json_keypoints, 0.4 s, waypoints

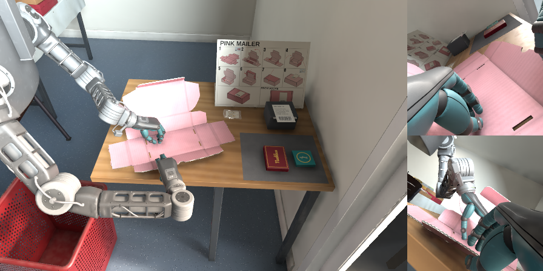R 493 -268 29, -10 71 -70, -10 69 71, 14, tips 16 33 123, 23 62 125, 6 62 124, -10 40 65. L 485 -115 19, 21 1 -98, -97 -7 -21, 4, tips 13 -38 124, 21 -57 125, 4 -58 125, -12 -58 122. Base. Camera 489 -960 861, 16 70 -70, 98 -20 2
{"right": {"points": [504.8, -353.1, 112.6, 494.4, -280.0, 16.5, 491.1, -256.4, 40.7], "thumb": [15.7, 33.3, 123.0], "index": [23.3, 62.1, 124.6], "middle": [6.3, 62.3, 124.3], "ring": [-10.2, 40.4, 64.7]}, "left": {"points": [459.3, -115.7, 136.4, 473.2, -115.8, 16.6, 496.6, -114.1, 21.7], "thumb": [13.4, -38.4, 123.6], "index": [20.8, -57.1, 125.0], "middle": [4.4, -57.5, 125.0], "ring": [-12.2, -57.6, 121.7]}, "base": [0.0, 0.0, 0.000]}

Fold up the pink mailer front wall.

{"right": {"points": [499.7, -333.0, 127.8, 489.5, -262.2, 29.4, 485.7, -234.4, 57.8], "thumb": [14.9, 29.4, 123.9], "index": [23.6, 64.4, 125.2], "middle": [6.3, 64.8, 125.2], "ring": [-10.2, 40.4, 66.1]}, "left": {"points": [455.5, -116.4, 116.6, 456.0, -116.2, -5.8, 503.9, -112.7, 4.2], "thumb": [20.3, -13.3, 126.6], "index": [20.8, -57.1, 125.5], "middle": [4.4, -58.0, 125.4]}, "base": [-0.1, 0.0, 0.000]}
